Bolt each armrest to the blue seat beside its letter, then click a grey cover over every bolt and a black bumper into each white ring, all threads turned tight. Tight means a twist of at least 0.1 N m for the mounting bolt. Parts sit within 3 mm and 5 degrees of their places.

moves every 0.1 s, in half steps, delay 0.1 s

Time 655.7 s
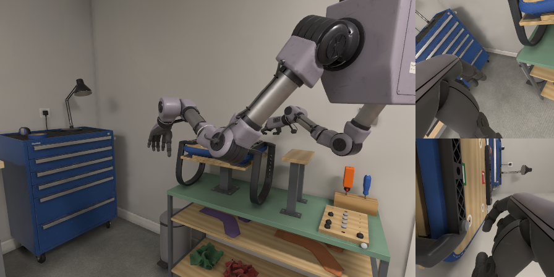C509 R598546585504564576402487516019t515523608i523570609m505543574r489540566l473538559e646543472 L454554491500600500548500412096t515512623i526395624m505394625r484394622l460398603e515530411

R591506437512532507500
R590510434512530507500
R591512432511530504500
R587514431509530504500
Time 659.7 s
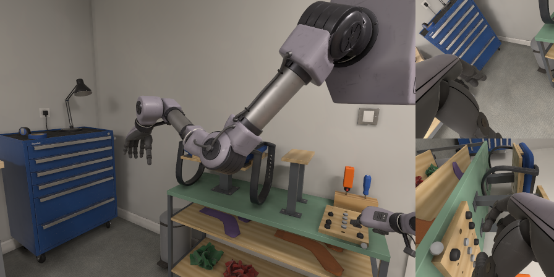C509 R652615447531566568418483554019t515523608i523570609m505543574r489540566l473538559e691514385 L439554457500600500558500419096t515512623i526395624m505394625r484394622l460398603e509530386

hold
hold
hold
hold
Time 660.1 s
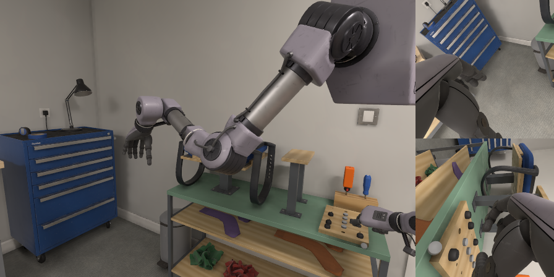C509 R653615449531566568418483554019t515523608i523570609m505543574r489540566l473538559e691514386 L440554459500600500558500419096t515512623i526395624m505394625r484394622l460398603e510530387

R501512498500498500500
R501526496499498497500
R500544500
R499556504500500500500
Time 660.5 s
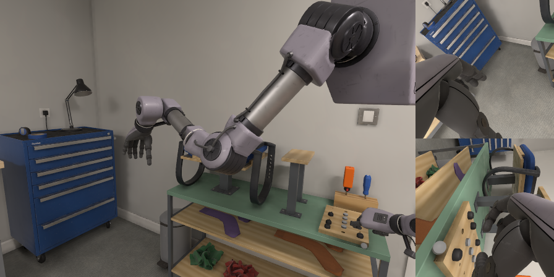C509 R653619449531566569417484554019t515523608i523570609m505543574r489540566l473538559e690518388 L440554459500600500558500419096t515512623i526395624m505394625r484394622l460398603e510530387

R501550509
R505536510499502502500
R503520508
hold
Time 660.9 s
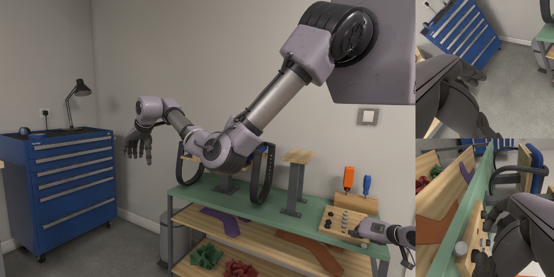C509 R654628450531566569418483554019t515523608i523570609m505543574r489540566l473538559e687524394 L440554459500600500558500419096t515512623i526395624m505394625r484394622l460398603e510530387

hold
hold
hold
hold
R503516499503502497500
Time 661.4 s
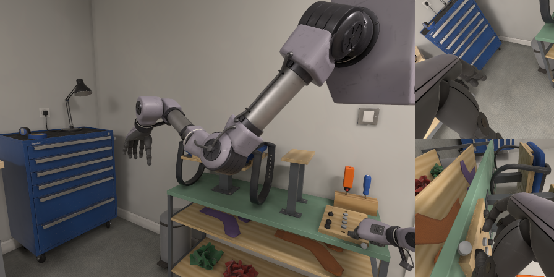C509 R653628451531566568418483554019t515523608i523570609m505543574r489540566l473538559e687524394 L440554459500600500558500419096t515512623i526395624m505394625r484394622l460398603e510530387

R504530500507504494500
R505532504507504494500
R507526509
R508520512
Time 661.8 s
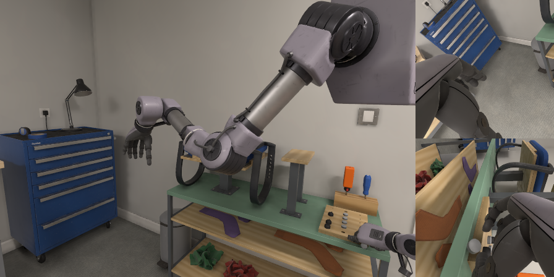C509 R654634451535562570418483555019t515523608i523570609m505543574r489540566l473538559e682530399 L439553459500600500558500419096t515512623i526395624m505394625r484394622l460398603e510530387

R506514511
R502508507
hold
hold
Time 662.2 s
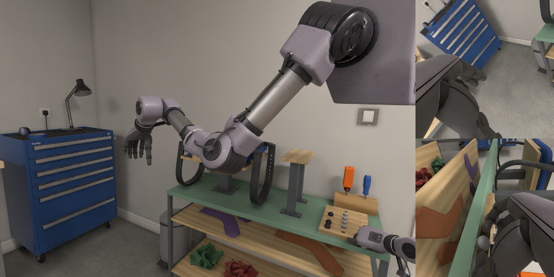C509 R655636453535562570418483555019t515523608i523570609m505543574r489540566l473538559e682532401 L439554459500600500558500419096t515512623i526395624m505394625r484394622l460398603e510530387

Rt501501500i500499500
Rt501505500i500496500
hold
Ri500496500
Ri500496500
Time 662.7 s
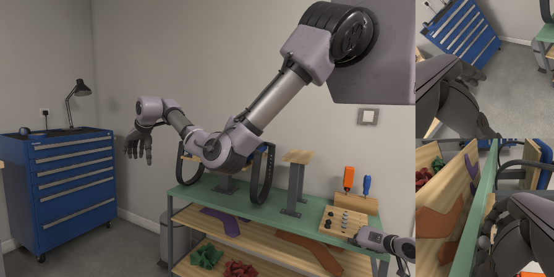C509 R656636453535562570418483555013t516527608i523566609m505543574r489540566l473538559e682532401 L440554459500600500558500419096t515512623i526395624m505394625r484394622l460398603e510530387

Ri500496500
Rt499502500i499496500
Rt499503500i499496500
Rt500504500i500496500
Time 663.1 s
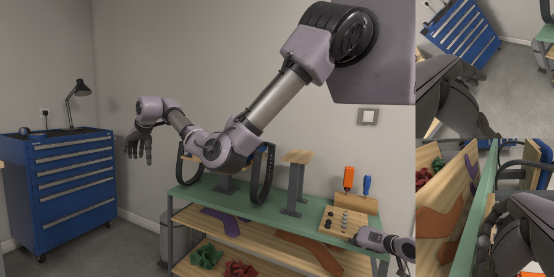C509 R656636453535562570418483555009t515528608i522562609m505543574r489540566l473538559e682532401 L440554459500600500558500419096t515512623i526395624m505394625r484394622l460398603e510530387

Rt501501499i500499499r500500499
Rm500500498r500500498l500500498
Rm500500497r500500497
Rt500502500i500497500m500500497l500500498
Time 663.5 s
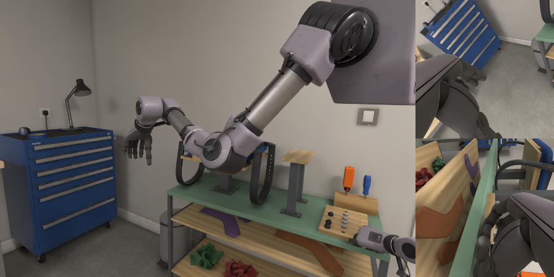C509 R656636453535562570418483555009t516529608i522561609m505543573r489540565l473538558e682532401 L440554459500600500558500419096t515512623i526395624m505394625r484394622l460398603e510530387

Ri500497500m500500497r500501498l500501498
hold
hold
R500494500
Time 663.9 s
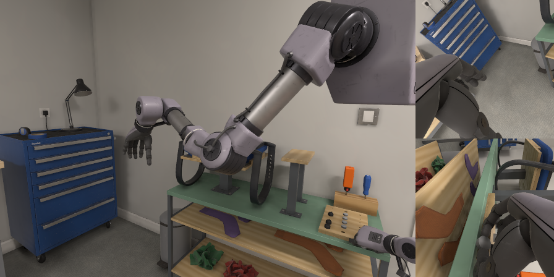C509 R655636453535562570418483555008t515529608i522560610m505544569r489541562l473539556e682532401 L440554459500600500558500419096t515512623i526395624m505394625r484394622l460398603e510530387

R500488500
R501476498501498498500
R502460501501496498500
R504436506499498497500
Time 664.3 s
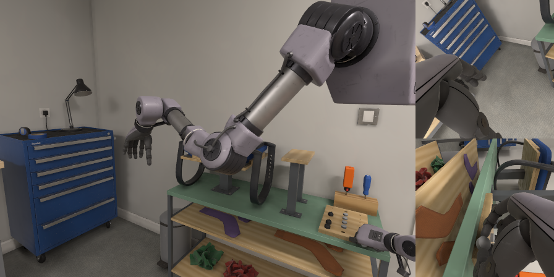C509 R655633453535562570418484555008t515529608i522560610m505544569r489541562l473539556e685528397 L439554459500600500558500419096t515512623i526395624m505394625r484394622l460398603e510530387

R505414515500500496500
R502408533498502495500
R496408554498506495500
R492412570499508497500
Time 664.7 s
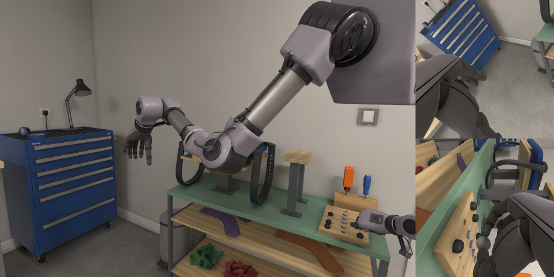C509 R656615458537562569418488556008t515529608i522560610m505544569r489541562l473539556e693516389 L440554459500600500558500419096t515512623i526395624m505394625r484394622l460398603e510530387

R490414576499510497500
R491416580499510497500
R490420582498510499500
R492420583500508500500
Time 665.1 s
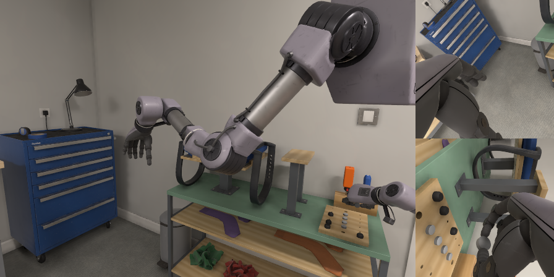C509 R654597473543563565422490561008t515529608i522560610m505544569r489541562l473539556e696513388 L440554459500600500558500419096t515512623i526395624m505394625r484394622l460398603e510530387

R492422583502508501500
R489424584501508503500
R487426583500506504500
R486426580502504505500
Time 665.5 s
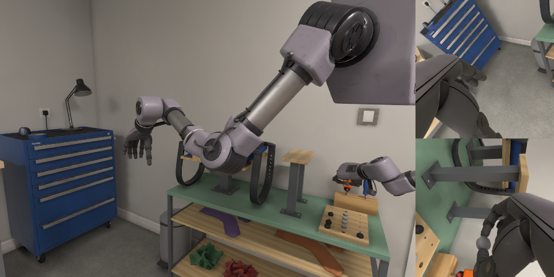C509 R652581491545565562425489565008t515529608i522560610m505544569r489541562l473539556e694517390 L440554459500600500558500419096t515512623i526395624m505394625r484394622l460398603e510530387

R486428580502504505500
R482430579502502505500
R475432576500500504500
R466430577498496506500
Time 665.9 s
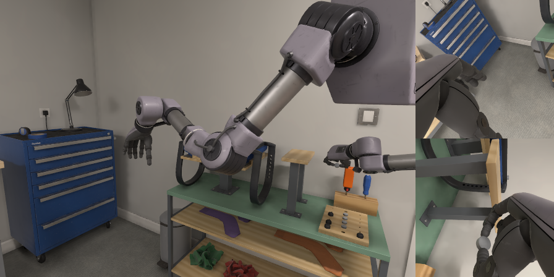C509 R648566507542566562426485566008t515529608i522560610m505544569r489541562l473539556e688526397 L440554459500600500558500419096t515512623i526395624m505394625r484394622l460398603e510530387

R454436574495490507500
R438448572491484507500
R427462568487480506500
R413472563483476504500
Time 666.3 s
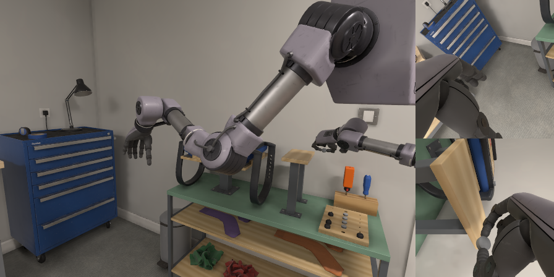C509 R637554523533571562422484560008t515529608i522560610m505544569r489541562l473539556e677539413 L440554459500600500558500419096t515512623i526395624m505394625r484394622l460398603e510530387

R407478558480472503500
R406484549478470502500
R405486545478470502500
R408488539477470500500
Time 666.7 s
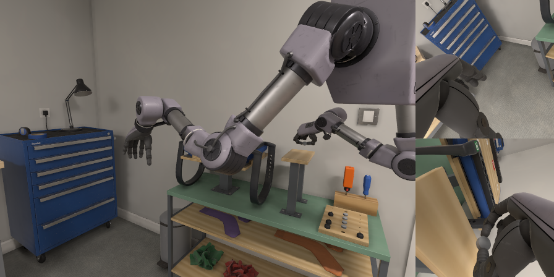C509 R617550534520580556411490545008t515529608i522560610m505544569r489541562l473539556e660547436 L440554459500600500558501419096t515512623i526395624m505394625r484394622l460398603e510530387

R409490536477470500500
R414490533477470500500
R415492531474470501500
R416492530475470499500
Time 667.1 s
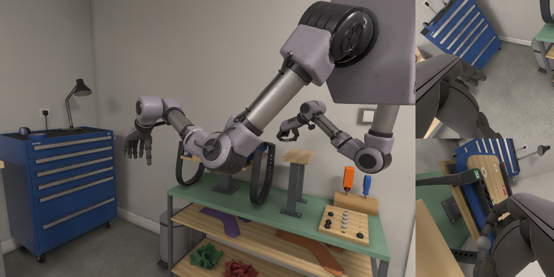C509 R598548541509589545403497525008t515529608i522560610m505544569r489541562l473539556e644546457 L440554459500600500558500419096t515512623i526395624m505394625r484394622l460398603e510530387

R415492527477470500500
R417494526477470500500
R420496525477470500500
R420498525475470499500
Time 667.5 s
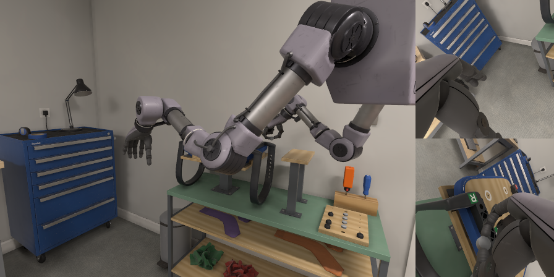C509 R580547546502595530400501503008t515529608i522560610m505544569r489541562l473539556e630539473 L440554459500600500558500419096t515512623i526395624m505394625r484394622l460398603e510530387

R420502523475470499500
R424508520475470499500
R426514519477470500500
R428520515477472500500
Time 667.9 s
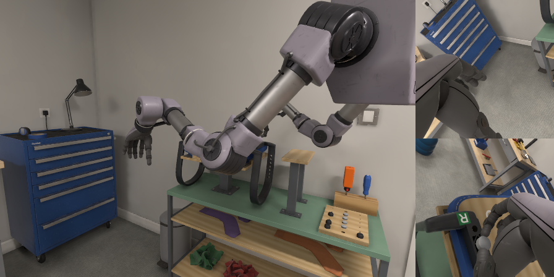C509 R563548550499599512402501481008t515529608i522560610m505544569r489541562l473539556e619527487 L440554459500600500558500419096t515512623i526395624m505394625r484394622l460398603e510530387

R435524513478474500500
R458534508487484501500
R484540502496494500500
R497530497498498499500
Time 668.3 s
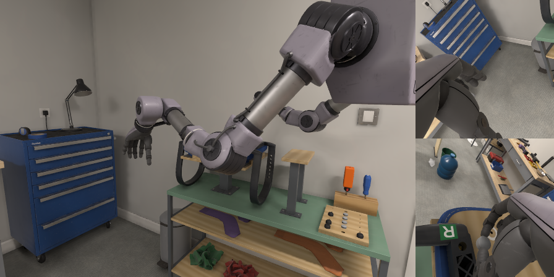C509 R551554551498600499406498466008t515529608i522560610m505544569r489541562l473539556e612517494 L439553459500600500558501419096t515512623i526395624m505394625r484394622l460398603e510530387

R501510498
R499500502
hold
hold
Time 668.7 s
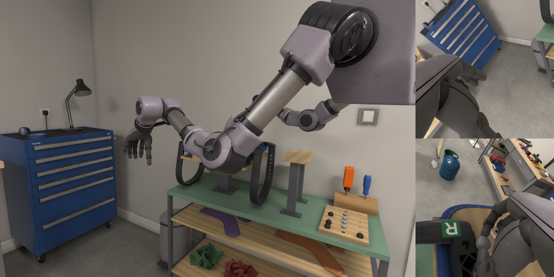C509 R551556551499600499406498465008t515529608i522560610m505544569r489541562l473539556e612517494 L440554459500600500558500419096t515512623i526395624m505394625r484394622l460398603e510530387

hold
R505504491499498502500
R511508483
R514512482499496502500
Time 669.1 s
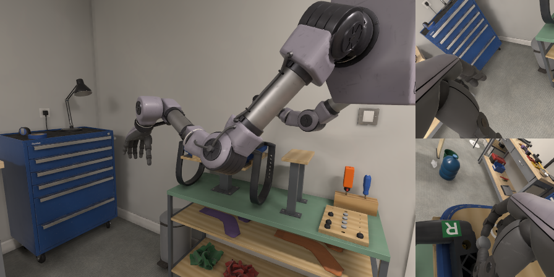C509 R552557550498600499406497465008t515529608i522560610m505544569r489541562l473539556e613519492 L439553459500600500558500419096t515512623i526395624m505394625r484394622l460398603e510530387

R509512487
R505512493
R501514496r500500499
Rt500501500i500499500
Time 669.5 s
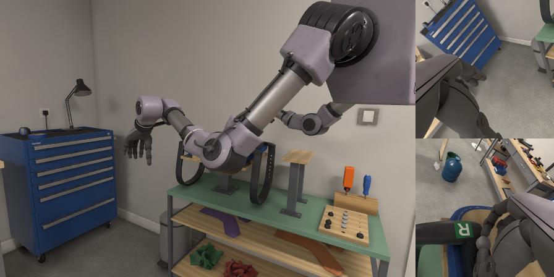C509 R553559548497600498407497463008t515529608i522560610m505544569r489541562l473539556e614522491 L440554459500600500558500419096t515512623i526395624m505394625r484394622l460398603e510530387

Rt500499500i500501500r500500501
Rr500500501
Rt500499500i500502500
Rt500499500
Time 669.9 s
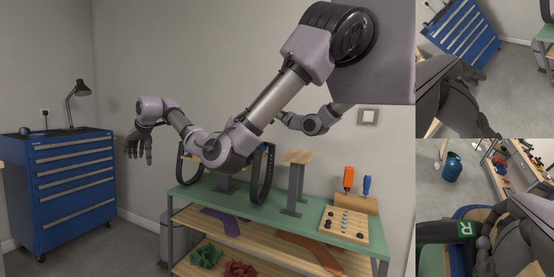C509 R554560547497600498407497463010t515527609i522561610m505544569r489541563l473539556e614522491 L440554459500600500558500419096t515512623i526395624m505394625r484394622l460398603e510530387

Rt500496500i500503500
Rt500494500i501507500m500500502r500500501l500500501
Rt500496500m500500503r500499502l500499502
Rt500499500m500500504r500499503l500499503
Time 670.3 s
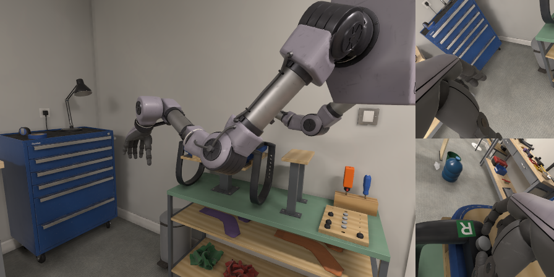C509 R553560547497600498407497463019t515522609i523568610m505543571r489541564l473538557e614522491 L440554459500600500558500419096t515512623i526395624m505394625r484394622l460398603e510530387

Rt500502500
Rm500500502
Rl500500501
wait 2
R500482500500496500500t500498500i500502500
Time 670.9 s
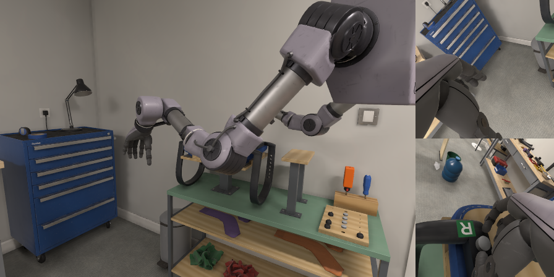C509 R553560547497600498407497463017t515524609i523569610m505543574r489540566l473538559e614522491 L440554459500600500558500419096t515512623i526395624m505394625r484394622l460398603e510530387

R504464500
R524452499506506502500
R550454493510520502500
R564464488514528503500
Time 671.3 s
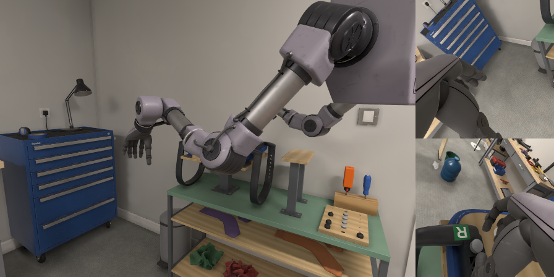C509 R558551547496600502405497468020t515522609i523571610m505543574r489540566l473538560e618525489 L439553459500600500558500419096t515512623i526395624m505394625r484394622l460398603e510530387

R568474490516532504500
R568484490514534503500
R570490486513536505500
R570496484513536505500
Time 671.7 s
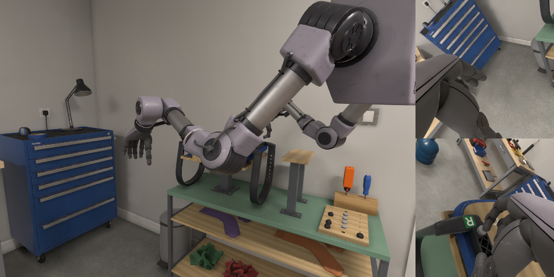C509 R573547546495599514400496491020t515522609i523571610m505543574r489540566l473538560e631536480 L439554459500600500558500419096t515512623i526395624m505394625r484394622l460398603e510530387

R570500484515536506500
R570504484515534506500
R570506484513534505500
R573506483513536505500
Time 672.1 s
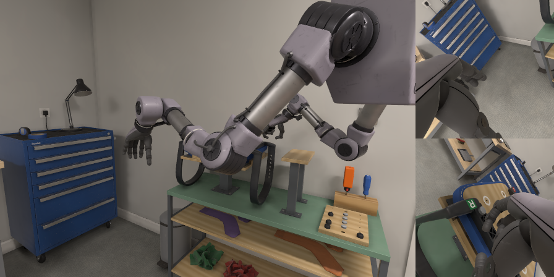C509 R588547543496597526402491517020t515522609i523571610m505543574r489540566l473538560e647543469 L439554459500600500558500419096t515512623i526395624m505394625r484394622l460398603e510530387

R573506483513536505500
R574508479515534506500
R575510478515534506500
R578510476513536505500
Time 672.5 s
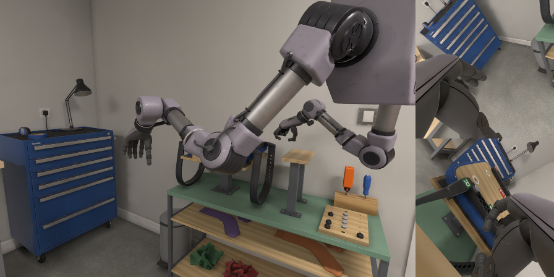C509 R604549539500593536410484540020t515522609i523571610m505543574r489540566l473538560e664546455 L440554459500600500558500419096t515512623i526395624m505394625r484394622l460398603e510530387

R576510476513536505500
R579510473513536505500
R582514465513536505500
R582516459511536504500
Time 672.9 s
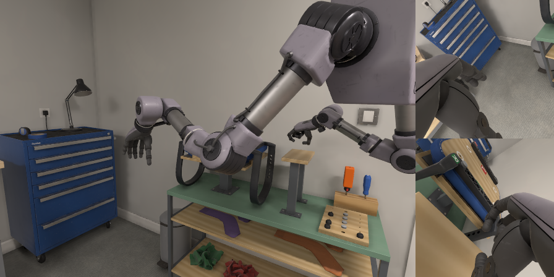C509 R621551534506590543424476560020t515522609i523571610m505543574r489540566l473538560e681543439 L440554459500600500558500419096t515512623i526395624m505394625r484394622l460398603e510530387

R581520452509536505500
R579528440504534506500
R573538432502532507500
R562554429495530509500
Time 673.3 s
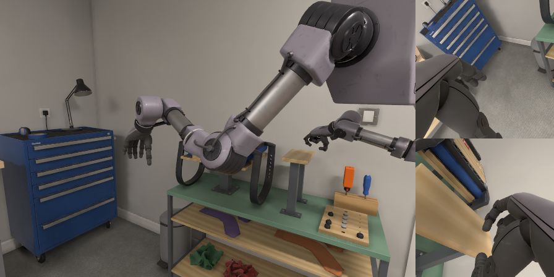C509 R638556522513589544442470576020t515522609i523571610m505543574r489540566l473538560e695533419 L440554459500600500558500419096t515512623i526395624m505394625r484394622l460398603e510530387

R548568431490526509500
R537578437486522508500
R530586439484520509500
R522592442483520511500
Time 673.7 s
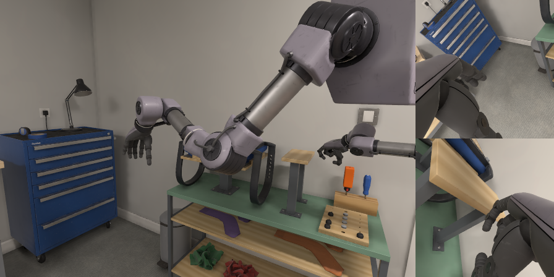C509 R646572507514593534458475587020t515522609i523571610m505543574r489540566l473538560e696525404 L440554459500600500558500419096t515512623i526395624m505394625r484394622l460398603e510530387

R517594444483518511500
R512594447483516511500
R512594447483516511500
R510596446483516511500
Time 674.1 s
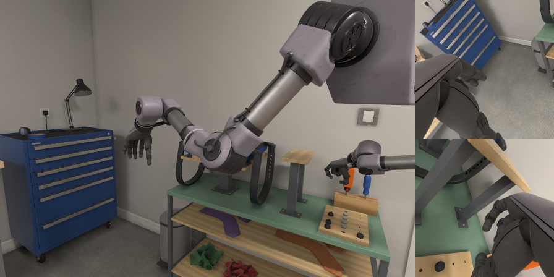C509 R649592495510597520471483594020t515522609i523571610m505543574r489540566l473538560e691524397 L440554459500600500558500419096t515512623i526395624m505394625r484394622l460398603e510530387

R509594448483514511500
R506596451481514510500
R505596453481512510500
R505594455484512509500
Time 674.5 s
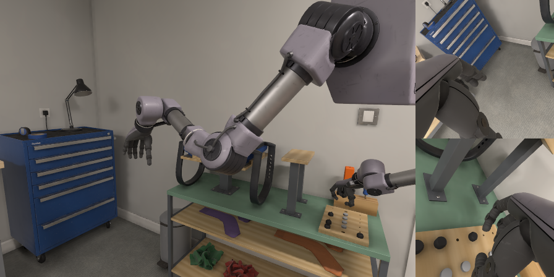C509 R651613484504600507482494598020t515522609i523571610m505543574r489540566l473538560e687526396 L440554459500600500558500419096t515512623i526395624m505394625r484394622l460398603e510530387

R505590459486512508500
R504572474492508505500
R500550489
R501524498497500501500
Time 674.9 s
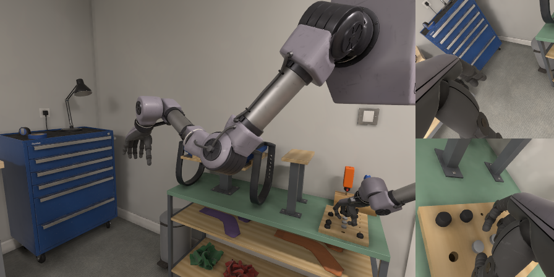C509 R651628478501600500488500599020t515522609i523571610m505543574r489540566l473538560e685529399 L440554459500600500558500419096t515512623i526395624m505394625r484394622l460398603e510530387

hold
hold
R500500500
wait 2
R506510511502496501500
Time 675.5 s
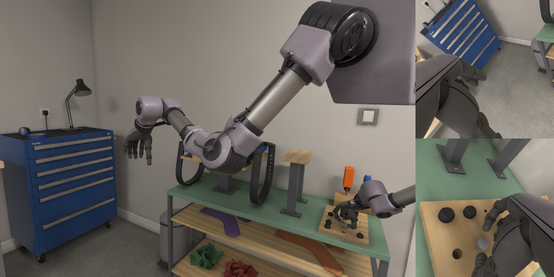C509 R651629478500600499488501599020t515522609i523571610m505543574r489540566l473538560e685530400 L440554459500600500558500419096t515512623i526395624m505394625r484394622l460398603e510530387

R511520521502494501500
R511524521502496501500
R505524510
R500516500
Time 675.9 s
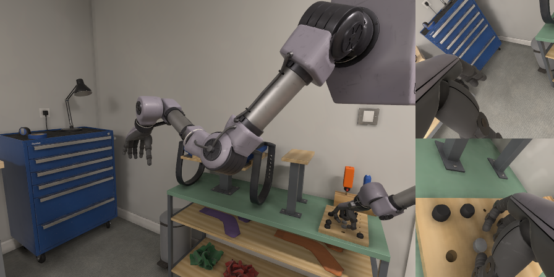C509 R653633481500600501485499599020t515522609i523571610m505543574r489540566l473538560e687532405 L440554459500600500558500419096t515512623i526395624m505394625r484394622l460398603e510530387

R500506500
hold
Rt501502500i500498500
Rt500505500i499495500
hold
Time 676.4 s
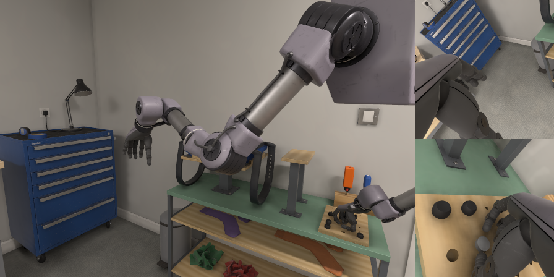C509 R653634481500600501485499599017t516524608i523569610m505543574r489540566l473538560e687532406 L440554459500600500558500419096t515512623i526395624m505394625r484394622l460398603e510530387

Ri500495500
Ri499495500
Rt500501500i499495500
Rt500502500i499495500
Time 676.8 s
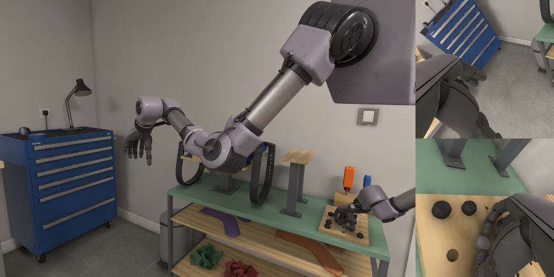C509 R653634481500600500485500599011t515527608i522562610m505543574r489540566l473538560e687532406 L440554459500600500558500419096t515512623i526395624m505394625r484394622l460398603e510530387

Rt500503500i499495500
Rt500499500i500497500
Rt501501499i500499499m500500499r500500499l500500499
Rm500500497r500501498l500500498
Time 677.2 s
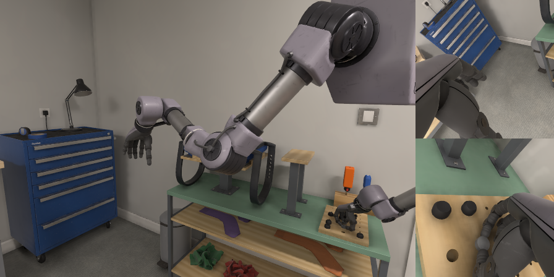C509 R653634481500600500485499599010t515527608i522559610m505543574r489540566l473538559e687532406 L440554459500600500558500419096t515512623i526395624m505394625r484394622l460398603e510530387

Rt501504499i500498499r500500497l500500497
Rm500500497r500500497
hold
hold
